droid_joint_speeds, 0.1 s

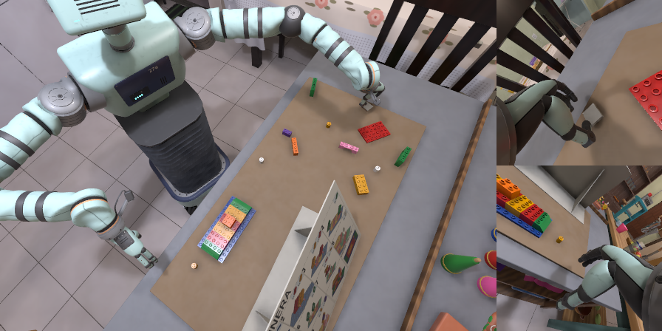R joints 79 89 -67 121 80 -70 82, 543 -289 90, 0 0 -100, 100 0 0, 76, tips 12 -5 104, 17 84 105, 4 84 105. L joints 84 76 -87 53 93 -84 116, 595 626 38, 0 0 -100, -7 -100 0, 28, tips 13 -11 91, 13 -67 91, 5 -37 62. Torso joints 146. Base. Camera 833 -95 819, -38 23 -90, 63 78 -6

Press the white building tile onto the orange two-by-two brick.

[0.00, 0.00, 0.00, 0.00, 0.00, 0.00, 0.00, 0.05, 0.000, 0.000, 0.000, 0.000, 0.000, 0.000, 0.000, 0.000, 0.000, 0.01, 0.00, 0.00, 0.03, 0.00, -0.02, 0.04, 0.66, 0.000, 0.000, 0.000, 0.000, 0.000, 0.000, 0.000, 0.000, 0.000, 0.000, 0.000, 0.000, 0.00]
